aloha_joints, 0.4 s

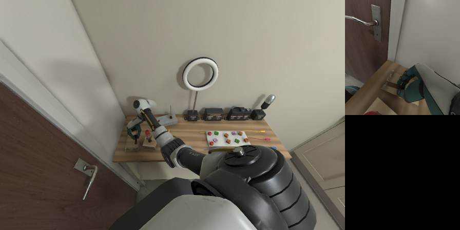R joints 35 0 70 43 -98 -43, 511 -88 63, -33 20 -92, 50 87 1, 8, tips 14 34 125, 24 57 126, 7 57 125, -9 40 59, -21 40 53. Torso joints 455. Base. Head -36 47. Camera 57 -49 697, 55 -39 -74, -59 -81 0
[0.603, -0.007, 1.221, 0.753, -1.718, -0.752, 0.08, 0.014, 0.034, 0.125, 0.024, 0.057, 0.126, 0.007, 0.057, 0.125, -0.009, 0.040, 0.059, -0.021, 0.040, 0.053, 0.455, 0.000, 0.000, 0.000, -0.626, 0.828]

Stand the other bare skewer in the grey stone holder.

[0.518, 0.031, 1.486, 0.661, -1.689, -0.843, 0.00, 0.016, 0.047, 0.121, 0.022, 0.049, 0.123, 0.006, 0.052, 0.123, -0.010, 0.042, 0.056, -0.021, 0.042, 0.051, 0.455, 0.000, 0.000, 0.000, -0.625, 0.828]
